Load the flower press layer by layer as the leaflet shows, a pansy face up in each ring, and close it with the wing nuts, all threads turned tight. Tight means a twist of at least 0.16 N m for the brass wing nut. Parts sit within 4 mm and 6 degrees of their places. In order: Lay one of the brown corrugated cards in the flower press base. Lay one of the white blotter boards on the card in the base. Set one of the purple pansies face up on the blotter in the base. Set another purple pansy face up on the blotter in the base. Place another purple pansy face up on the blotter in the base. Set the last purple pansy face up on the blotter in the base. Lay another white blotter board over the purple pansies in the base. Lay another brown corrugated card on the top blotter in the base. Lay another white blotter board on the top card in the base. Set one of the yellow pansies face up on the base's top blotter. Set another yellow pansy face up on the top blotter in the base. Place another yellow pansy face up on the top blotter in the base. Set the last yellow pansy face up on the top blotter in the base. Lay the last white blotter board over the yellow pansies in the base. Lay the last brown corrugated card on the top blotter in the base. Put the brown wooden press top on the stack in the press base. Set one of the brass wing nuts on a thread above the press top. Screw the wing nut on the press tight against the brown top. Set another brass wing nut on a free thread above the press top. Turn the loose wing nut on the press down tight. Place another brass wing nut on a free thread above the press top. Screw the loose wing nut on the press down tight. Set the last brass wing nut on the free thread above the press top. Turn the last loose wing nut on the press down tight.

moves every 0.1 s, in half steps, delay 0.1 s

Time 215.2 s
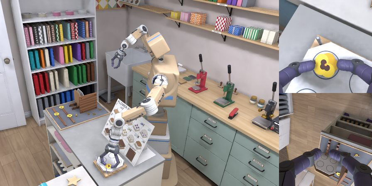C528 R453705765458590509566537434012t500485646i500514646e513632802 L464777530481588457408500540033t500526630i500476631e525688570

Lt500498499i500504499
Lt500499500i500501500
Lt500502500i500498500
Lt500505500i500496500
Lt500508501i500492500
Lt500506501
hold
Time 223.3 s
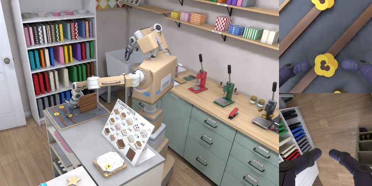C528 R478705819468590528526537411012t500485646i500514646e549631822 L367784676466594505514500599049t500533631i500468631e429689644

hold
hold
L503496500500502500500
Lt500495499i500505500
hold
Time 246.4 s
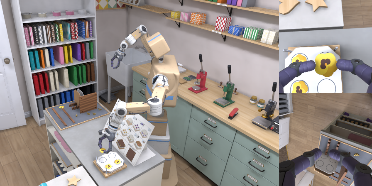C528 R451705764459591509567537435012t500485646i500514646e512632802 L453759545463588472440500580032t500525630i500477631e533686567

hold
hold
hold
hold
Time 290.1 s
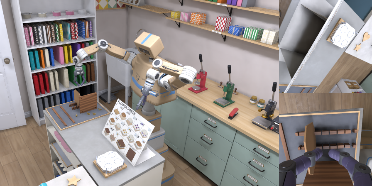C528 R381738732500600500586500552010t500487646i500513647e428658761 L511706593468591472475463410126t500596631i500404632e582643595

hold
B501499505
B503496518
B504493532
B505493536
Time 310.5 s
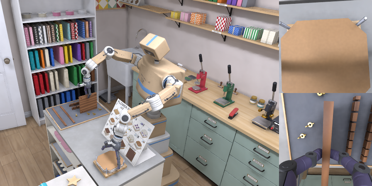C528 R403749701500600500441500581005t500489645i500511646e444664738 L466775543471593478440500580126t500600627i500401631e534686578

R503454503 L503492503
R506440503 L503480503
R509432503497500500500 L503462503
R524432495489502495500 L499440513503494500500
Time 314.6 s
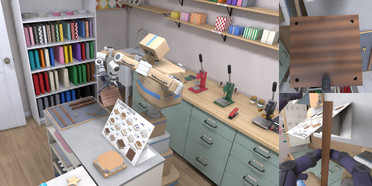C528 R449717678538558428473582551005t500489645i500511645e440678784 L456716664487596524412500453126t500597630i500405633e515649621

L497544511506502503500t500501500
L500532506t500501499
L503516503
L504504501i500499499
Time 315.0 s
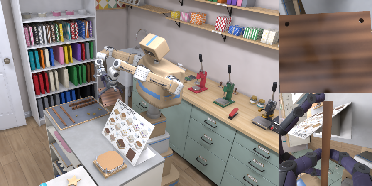C528 R449717678538558428473582551005t500489645i500511645e440678784 L455726667486595527411500454126t500597630i500404633e512656618

hold
hold
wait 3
L504498496
L506498494
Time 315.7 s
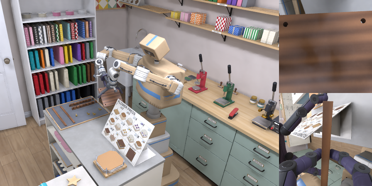C528 R449717678538558428473582551005t500489645i500511645e440678784 L455727667486595527411500454126t500596630i500404633e512656618

hold
hold
hold
Lt500493506i500509506
Lt500490509i500512509
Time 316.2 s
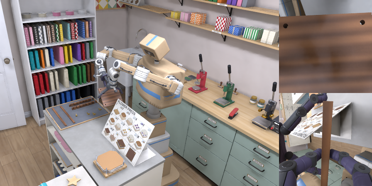C528 R449717678538558428473582551005t500489645i500511645e440678784 L455727666486595527411500454126t500596630i500404633e512656617

L504498498t500490509i500512508
Lt500489508i500508505
Lt500498501i500506503
Lt500491504i500519508
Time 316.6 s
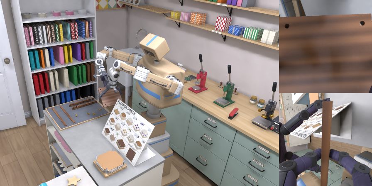C528 R449717678538558428473582551005t500489645i500511645e440678784 L455727666486595527411500454126t500587639i500413639e512656617

Lt500483506i500534511
Lt500477508i500541511
hold
Lt500476509i500540511
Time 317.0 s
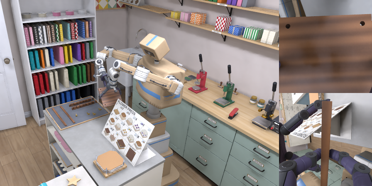C528 R449717678538558428473582551005t500489645i500511645e440678784 L455727666486595527411500454126t500586639i500416640e512656617

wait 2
R504496498t500522488i500468481
Rt500510495i500485493
Rt500499500i500500501
Rt500498500i500502500
Rt500496500i500504500
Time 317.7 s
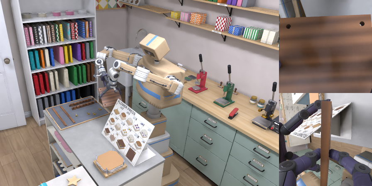C528 R449717678538558428473582551007t500488645i500512646e440678784 L455727666486595527411500454126t500586639i500416640e512656617

Rt500493500i500508500
Rt500492500i500509500
Ri500506501
Rt500498500
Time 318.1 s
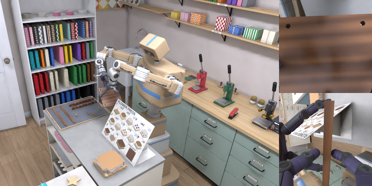C528 R449717678538557428473582551024t500480646i500520646e440678784 L455727666486595527411500454126t500586639i500416641e512656617

R501496501
R500492506i500499500
R496484516i500499500
R491476527501502499500 L504496498500500503500
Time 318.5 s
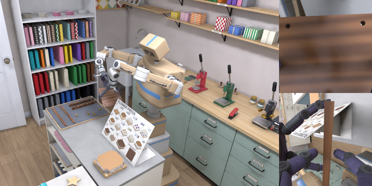C528 R448716679538558428473582551026t500479646i500521647e441677785 L455727666486595527411500454126t500586639i500416641e512656617

R485472541508510497500 L496500493499502507500
R481470554517520491500 L484504485499506513500
R481474560528536485500 L470510471498512523500
R486482561538550481500 L455514457495518534500
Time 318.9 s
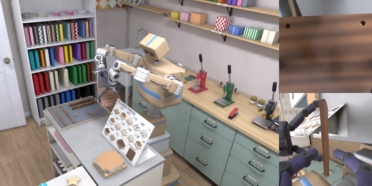C528 R445711687534560428480580557025t500479646i500521647e443675791 L453728665482594527411496456126t500586639i500416641e513657616

R487486563542560479500 L445516445491522544500
R489488564541566478500 L442518436488522550500
R489490567539574479500e520464517 L442516430484520551500
R489492567538576481500e519460510 L447516425483516553500
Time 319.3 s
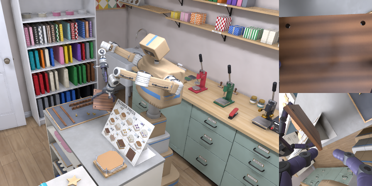C528 R441709701516575436520561576025t500479646i500521647e448670797 L441732654459587526410467470126t500586639i500416641e515661605

R489490567532578484500e521456507 L457514420480512550500
R487490565528580488500e528448508 L466514414478508546500
R487490568525582491500e536440509 L480518411474508536500
R487492568520584494500e538440506 L492522410471510522500
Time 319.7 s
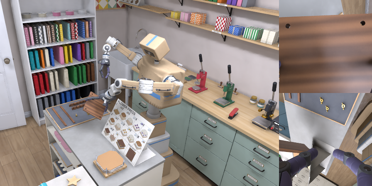C528 R436708718491588453572538558025t500479646i500521647e456658802 L429736635431570519427432488126t500586639i500416641e522670591

R487492565516584498500e541440503 L504526412469512509500
R487492568511586500500e535448498 L511534411467512496500
R489492561507578504500e528456494 L518536412467514491500
R490492554504570507500e524462490 L521534412467514488500
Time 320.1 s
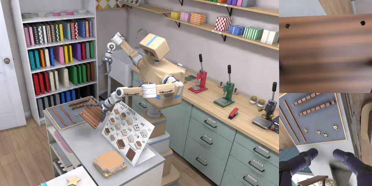C528 R433707732470592473594533508025t500479646i500521647e464648803 L429743617430571510430430511126t500586639i500416640e525671587

R494494538503552506500e514472486 L524530415470514485500
R498494526502534504500 L528528413471514484500e503508494
R500496514503518503500 L532526414471516484500e507518487
L536526416473516482500e508516489
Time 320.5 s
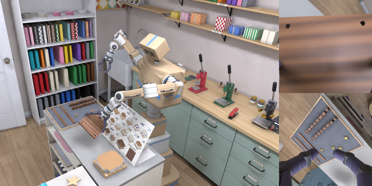C528 R431706740460591486590536477025t500479646i500521647e466644802 L434751598439579501426442534126t500586639i500416641e527672585

R503498500 L538522414473516482500e508510491
R503498500500500500500 L539520416476516482500t500475509i500538510e504512493
L543516414477516481500e508510491
L548514418478518482500e505512491
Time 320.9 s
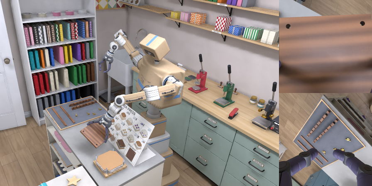C528 R431706741460591487590537476025t500479646i500521647e466644802 L440756581448585493425458551126t500586639i500416640e529673583

L552512417480518481500e508510491
L552508420481518479500e506510494
R503496500 L555506420481518479500e506510494
L558504422483518481500e508514491
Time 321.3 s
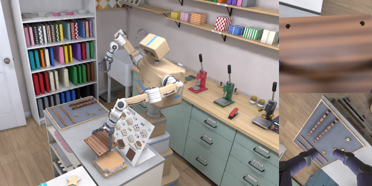C528 R431706740460591487590537476025t500479646i500521647e466644802 L450759564459590486428477566126t500586639i500416640e531675581

L557504429485518481500e506512494
L554504435487516482500e499514499
L543508450490514485500
L533516465493510490500
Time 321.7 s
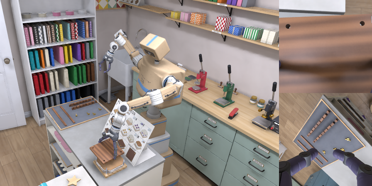C528 R431706740460591487590537476025t500479646i500521647e466644802 L463761546470593481437496577126t500586639i500416640e533678579

L518514484494504494500
L508510494497500497500
L503504500
L503500503
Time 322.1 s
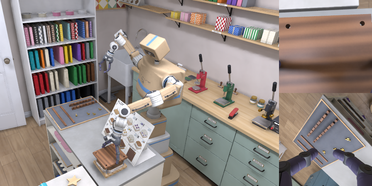C528 R431706740460591487590537476025t500479646i500521647e466644802 L466765542473594479439500580126t500586639i500416640e533680579

hold
hold
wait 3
R502498504 L502494504
hold
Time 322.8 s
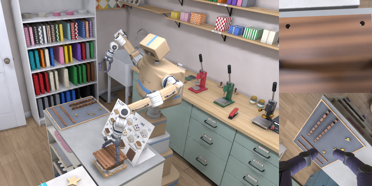C528 R431706740460591487590537476025t500479646i500521647e466644802 L466765542473594479439501579126t500586639i500416640e533680579

hold
L503496503
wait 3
L503498503499500501500
L504502501
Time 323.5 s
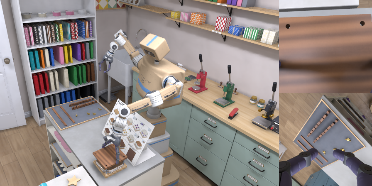C528 R431706741460591487590537476025t500479646i500521647e466645802 L466765543473594479439501579126t500586639i500416640e533680579

L504504501497500503500
L504504501
L503504503
L503502503499500501500
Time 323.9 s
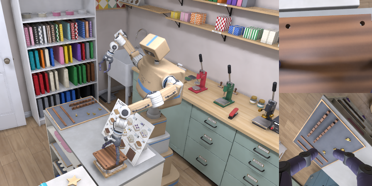C528 R431706741460591487590537476025t500479646i500521647e466645802 L466766543472593477439501579126t500586639i500416640e534680578

L501500501
L504498501
hold
hold
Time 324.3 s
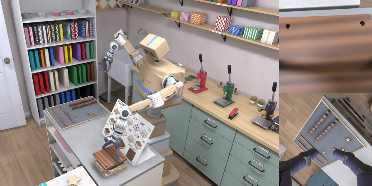C528 R431706741460591487590537476025t500479646i500521647e466645802 L466767543471593477439501579126t500586639i500416640e534681578

hold
L501498501
L501502501
L503506503
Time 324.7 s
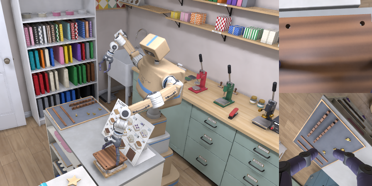C528 R431706741460591487590537476025t500479646i500521647e466645802 L466768543471593477439501579126t500586639i500416640e534681578

L503508503
L503508503
L501508501
L503508500
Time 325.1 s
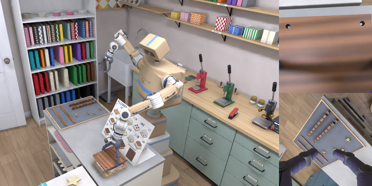C528 R431706741460591487590537476025t500479646i500521647e466645802 L466770543471593477439501579126t500586639i500416640e534682578

L504506501
L504506501
hold
hold
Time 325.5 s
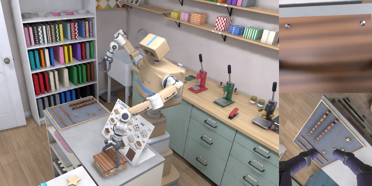C528 R431706741460591487590537476025t500479646i500521647e466645802 L466772543471593477439501579126t500586639i500416640e533684578

L503496503
hold
R503498500t500501501i500498500 Lt500478508i500534510
R501506493501496499500t500502500i500495499 Lt500490504i500515506
R500516486504490498500t500501500i500499500 Lt500501500i500499500
R495536468510478496500t500505499i500493498 Lt500502498i500497498
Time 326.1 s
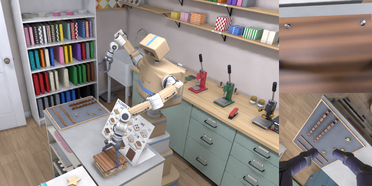C528 R431707740460591487590536477023t500480646i500519647e466644801 L466772543471593477439501579126t500586638i500416640e534684578

R492558448515466493500t500501500i500500501 L501492501t500504497i500496497
R490578429520456491500t500503499i500495499 L501480501t500512489i500487490
R488592417522448488500t500499501i500502501 L503464500t500513489i500485490
R487602410522442488500e441522382 L502440504501492501500t500509492i500488492
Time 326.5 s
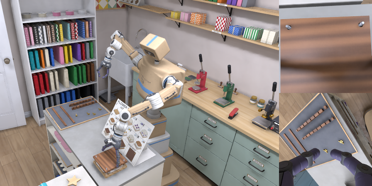C528 R428721728469595490595531507016t500483645i500515646e454645783 L466770543471593477439501579126t500595632i500407635e534682578

R485604408520440488500e449534379 L497416511504484504500
R485604408518440487500e456546378 L489392520510468510500t500501500i500499499
R485602411514440486500i500501500e465560381 L485382527516452512500
R484602413511440486500 L481378540520438517500
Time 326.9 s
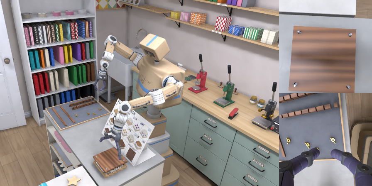C528 R425744708484599496585516551019t500481646i500517647e445654757 L464751545470592476427494568126t500601627i500399630e536671579

R484602413511440486500e486584381 L484380551523428519500
R486592420507444487500e496590391 L491390564524422521500
R490578432505452489500e508586405 L502400576524422521500e496440530
R493556452503466491500e514568428 L510408587524422521500e506428534
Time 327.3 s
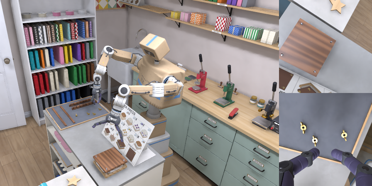C528 R422765690497600499558502581020t500481646i500518647e443671735 L461728555469592476406473520126t500601627i500400630e536660583

R497532472501478496500e513546452 L518416594526422522500e512426537
R498514487 L525428601526422522500e516430538
L532442605527424521500e519434541
L539456612527428521500e522442538
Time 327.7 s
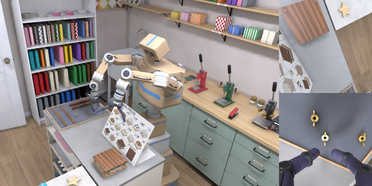C528 R421771685500600501547499588020t500481646i500518647e445677728 L464713572467591474414460469126t500601627i500400630e541647587

L548468621526430519500e524444542
L551476618524436518500e519452541
L549484608522442515500e515458542
L537490580517458511500e508470535
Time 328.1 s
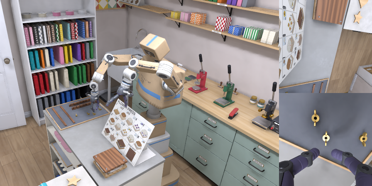C528 R421771684500600501547500588020t500481646i500518647e445677728 L473706595466590474448459425126t500601627i500400630e547635595

L524494553511474505500
L513496529507486501500
L507498513
hold
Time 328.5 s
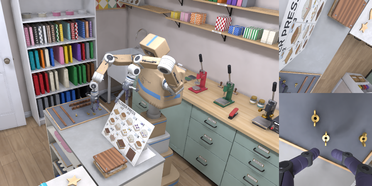C528 R421771685500600500547500588020t500481646i500518647e445677728 L479705607467590473469463413126t500601627i500400630e549631601

L503498503501500501500
hold
L501498501500500500500
hold
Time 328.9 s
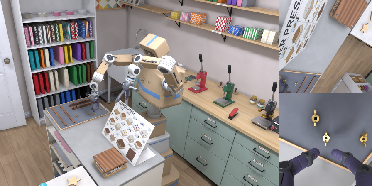C528 R421771684500600500547500588020t500481646i500518647e445677728 L479705608466591474470464412126t500601627i500400630e549631600

hold
R503502503
R503508503
R502518504
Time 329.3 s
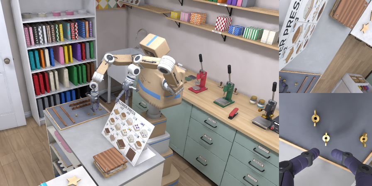C528 R421772685500600500547500588020t500481646i500518647e445677728 L479705608467591474469464412126t500601627i500400630e549631600

R500530503
R500534503
R500530503e498536493
R503520503
